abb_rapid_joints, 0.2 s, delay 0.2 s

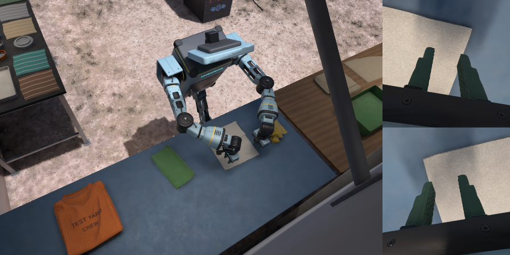R joints 104 20 -90 63 86 -85 -43, 607 -148 888, -4 1 -100, -100 7 4, 32. L joints 106 7 -94 49 89 -84 -51, 623 78 890, -3 0 -100, 100 -7 -3, 32. Torso joints 443. Base. Camera 1058 -807 2323, -45 34 -83, 53 85 6
T_ROB_R: MoveAbsJ [104.0,19.9,-90.0,62.8,86.1,-85.2,-43.0], vmax, fine, tool0;
T_ROB_R: g_MoveTo 32.1;
T_ROB_L: MoveAbsJ [106.0,6.9,-93.7,49.2,89.2,-83.5,-51.3], vmax, fine, tool0;
T_ROB_L: g_MoveTo 32.1;
Set_torso [442.6];
Set_base [0.0,0.0,0.0];

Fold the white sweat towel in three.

T_ROB_R: MoveAbsJ [100.4,17.4,-92.3,57.0,83.9,-78.9,-45.7], vmax, fine, tool0;
T_ROB_L: MoveAbsJ [101.2,2.7,-94.4,39.8,86.4,-78.5,-55.8], vmax, fine, tool0;
Set_torso [443.7];
